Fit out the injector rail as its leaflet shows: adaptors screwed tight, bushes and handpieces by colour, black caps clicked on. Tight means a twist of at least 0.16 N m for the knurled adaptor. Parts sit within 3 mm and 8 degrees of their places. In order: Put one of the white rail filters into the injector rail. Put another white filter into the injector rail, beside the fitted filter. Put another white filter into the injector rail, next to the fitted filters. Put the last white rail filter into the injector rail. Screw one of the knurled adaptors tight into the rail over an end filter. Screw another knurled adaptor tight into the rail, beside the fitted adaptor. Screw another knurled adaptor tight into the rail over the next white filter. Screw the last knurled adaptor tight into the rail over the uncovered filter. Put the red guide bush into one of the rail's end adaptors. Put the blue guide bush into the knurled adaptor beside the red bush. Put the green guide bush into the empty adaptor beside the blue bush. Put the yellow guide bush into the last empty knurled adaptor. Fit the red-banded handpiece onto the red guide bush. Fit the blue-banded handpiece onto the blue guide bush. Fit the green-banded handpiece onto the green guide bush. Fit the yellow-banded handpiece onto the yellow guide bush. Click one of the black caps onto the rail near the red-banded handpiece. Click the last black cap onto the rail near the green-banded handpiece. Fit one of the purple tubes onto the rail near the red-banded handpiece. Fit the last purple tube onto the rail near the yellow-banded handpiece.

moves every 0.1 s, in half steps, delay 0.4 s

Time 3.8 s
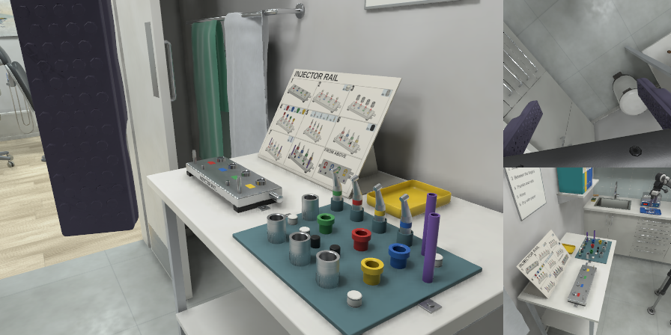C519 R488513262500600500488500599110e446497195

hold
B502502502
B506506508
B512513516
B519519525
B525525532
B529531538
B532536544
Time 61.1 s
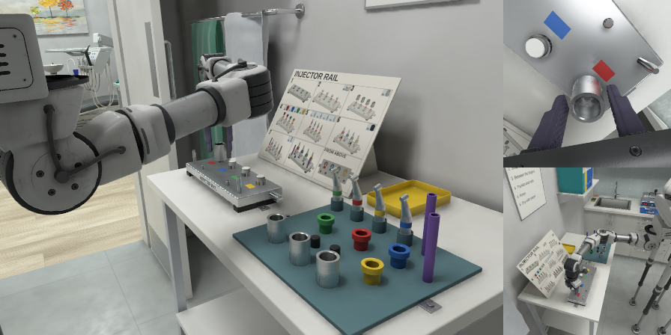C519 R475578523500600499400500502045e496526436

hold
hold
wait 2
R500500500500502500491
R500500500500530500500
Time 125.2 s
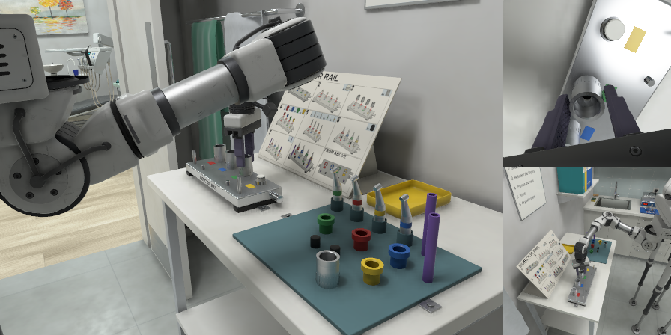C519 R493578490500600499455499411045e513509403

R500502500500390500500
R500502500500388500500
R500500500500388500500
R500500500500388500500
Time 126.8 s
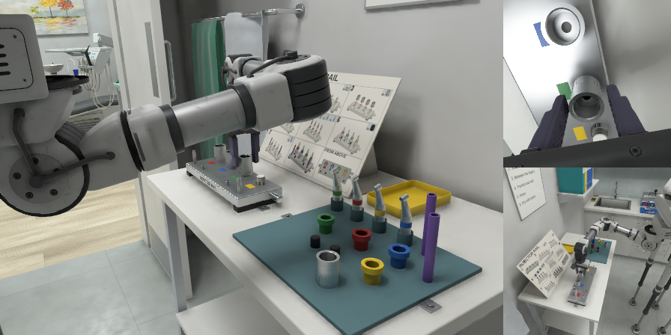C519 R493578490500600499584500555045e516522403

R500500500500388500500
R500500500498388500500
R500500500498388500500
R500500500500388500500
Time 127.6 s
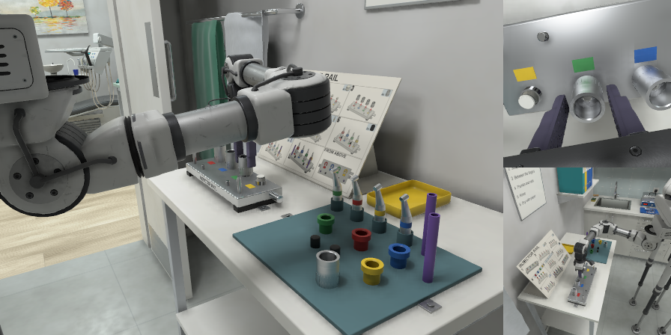C519 R493578490500600499438501578045e517527404

R500500500500464500500
hold
hold
R500500500500500500484
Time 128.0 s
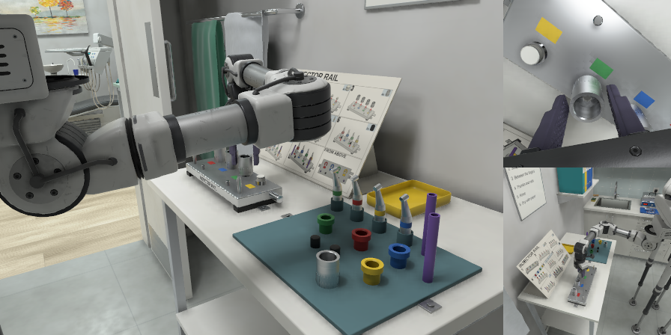C519 R493578490500600499401500514045e517529404

hold
hold
hold
hold
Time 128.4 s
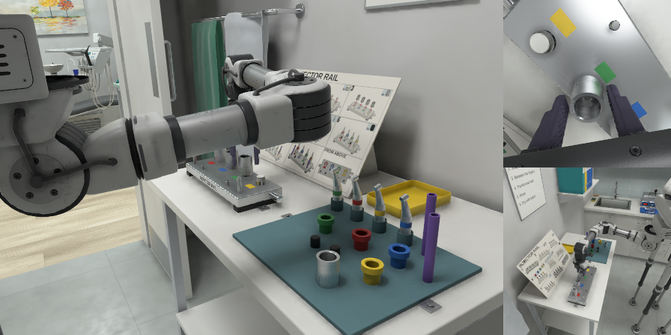C519 R493578490500600499400500498045e517529404

hold
R500500500500512500492
R500500500500552500500
R500500500500590500500
R500500500500608500500e500498500
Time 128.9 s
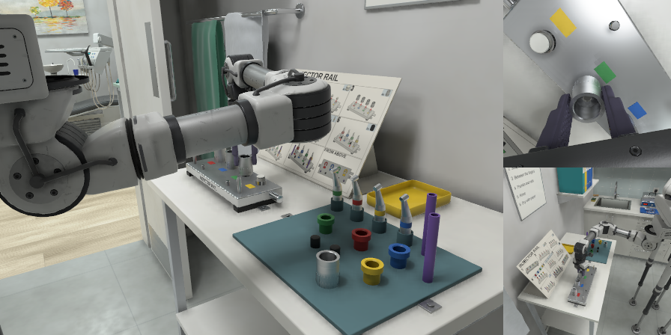C519 R493578490500600499400500498034e517529404

R500500500500612500500
R500500500500614500500
R500500500500614500500
R500500500500612500500
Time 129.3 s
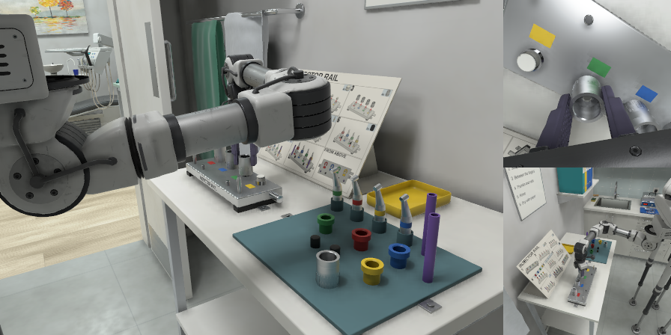C519 R493578490500600499409500542034e517528404

R500500500500612500500
R500500500500612500500
R500500500500612500500
R500500500500612500500
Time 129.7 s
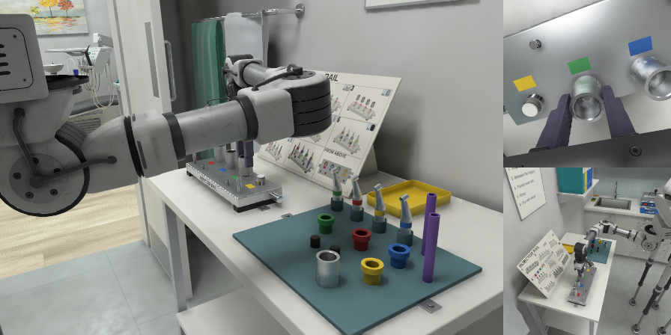C519 R493579490500600499470501595034e517527404

R500500500500612500500
R500500500500614500500
R500500500500614500500
R500500500500612500500
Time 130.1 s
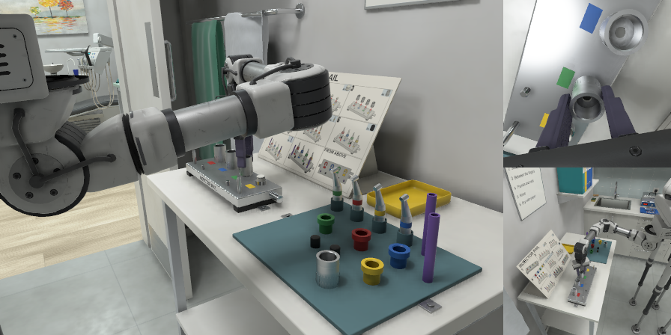C519 R493579490500600499549501587034e517524404

R500500500500612500500
R500500500500612500500e498490500
R500500500500612500500
R500500500500612500500
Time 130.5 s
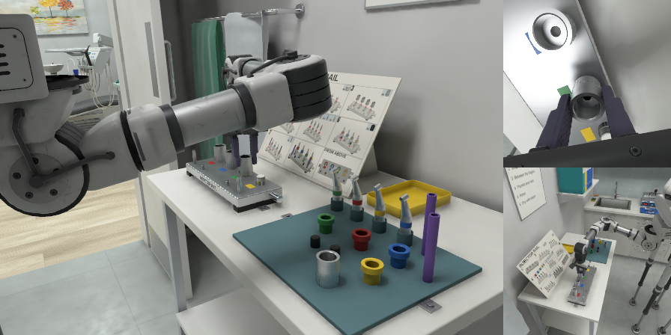C519 R493579490500600500597500522034e516521403

R500500500500614500500
R500500500500614500500
R502500500500612500500
R502500500500612500500
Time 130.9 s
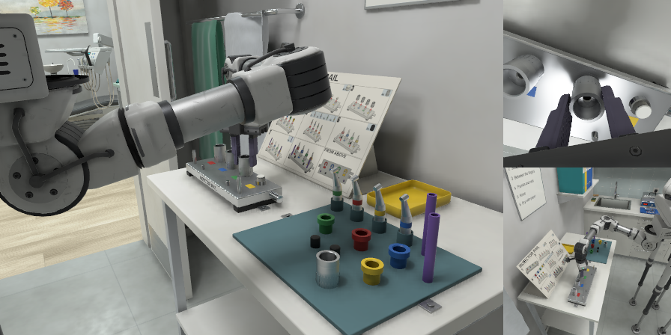C519 R493579490500600500583500444034e516518403

R502500500500608500500
R500500500500590500500
R502500500500566500500
R502500500500536500500
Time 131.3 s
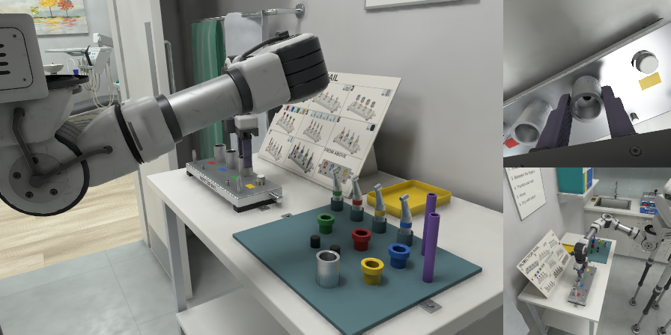C519 R493579490500600499514499401034e515514403

hold
hold
R502500500500500500511
hold
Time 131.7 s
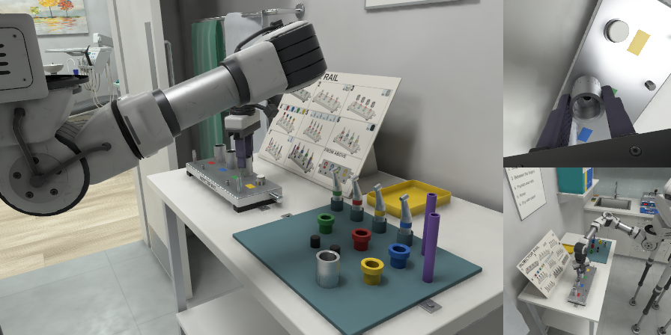C519 R493579490500600499457499410034e513510403

hold
R500500500500498500500
hold
R498500500500470500500
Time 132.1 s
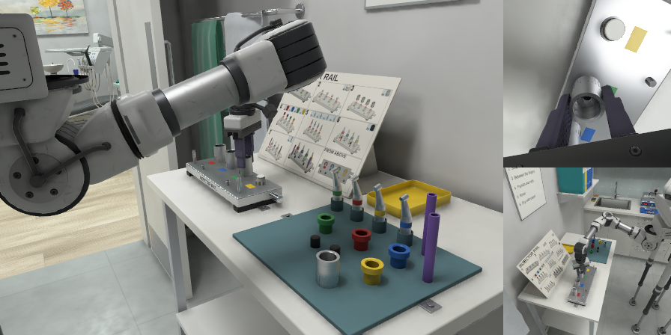C519 R493579490500600499454499411035e513510403

R498500500500426500500
R500500500500398500500
R500500500500388500500
R500500500500388500500
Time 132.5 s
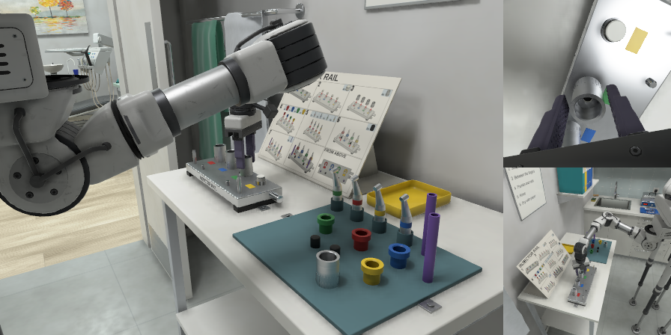C519 R494579490500600499457499410045e513510403

R500500500500388500500
R502500500500388500500
R500500500500388500500
R500500500500388500500e506526499
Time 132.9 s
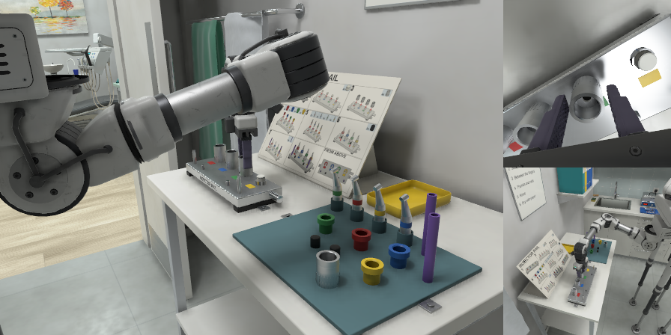C519 R493579490500600499529499404045e514513403

R500500500500388500500
R500500500500388500500
R500500500500386500500
R498500500500386500500
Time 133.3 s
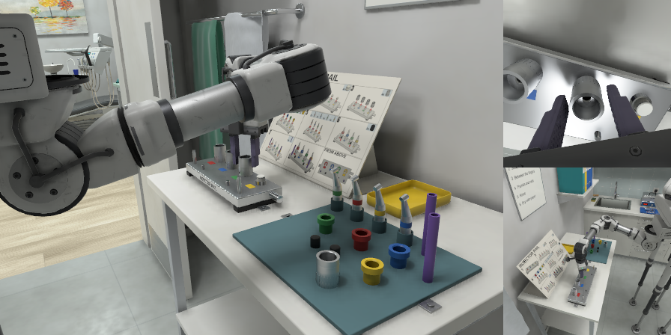C519 R493579490500600499590500456045e515517403

R500500500500388500500
R500502500500388500500
R500502500500388500500
R500500500500388500500
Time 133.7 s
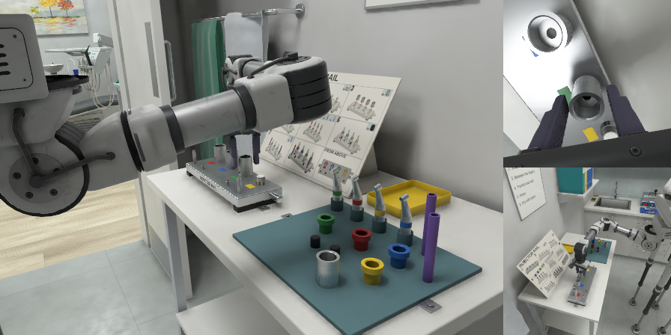C519 R493579490500600499593500537045e516522403

R500498500500388500500
R500500500500388500500
R500502500500388500500
R500500500498388500500
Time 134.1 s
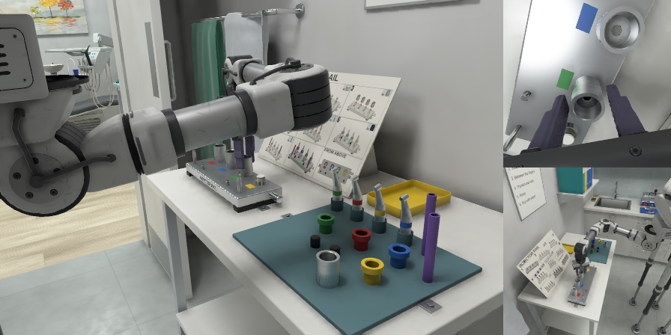C519 R493579490500600499536501593045e517524404

R500498500498388500500
R500500500500388500500e500516504
R500500500500388500500
R500502500500400500500
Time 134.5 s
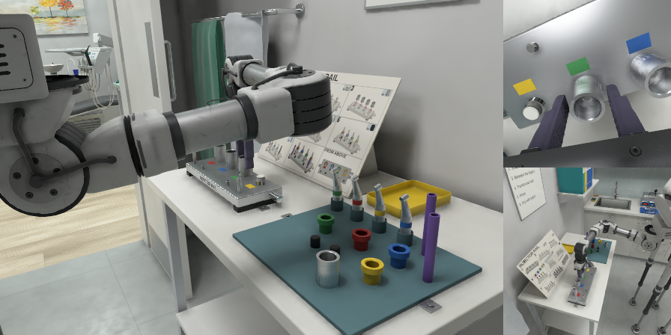C519 R493579490500600500456500590045e517527404

R500500500500420500500
R500500500500450500500
R500500500500478500500
hold
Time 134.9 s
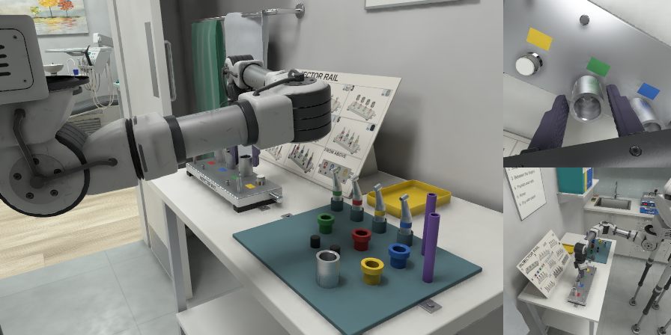C519 R494579490500600499404500529045e517529404

R500500500500500500484
hold
hold
hold
